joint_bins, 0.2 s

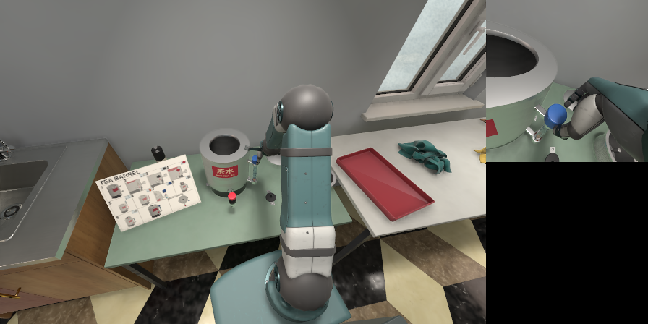R joints 16 36 114 -9 21, 607 -135 288, 12 19 -97, 84 -55 -1, 27, tips 13 17 125, 15 74 125, 7 44 74. Torso joints 832. Base. Camera 14 147 990, 63 -21 -75, -32 -95 0

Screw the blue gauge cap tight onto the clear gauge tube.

123 130 123 130 128 69 128 128 128 128 128 128 128 128 128 128 128 128 128
